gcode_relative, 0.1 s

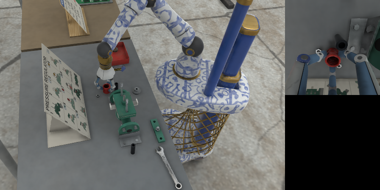R 480 190 38, 0 1 -100, 9 100 1, 36, tips 0 -25 146, 22 14 146, -24 14 146. Base. Camera 221 1095 1063, 4 -65 -76, -99 -14 7

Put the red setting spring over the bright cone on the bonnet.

G91 G1 X-1.0 Y-0.2 Z12.3 A0.0 B0.0 C0.0 S21.8
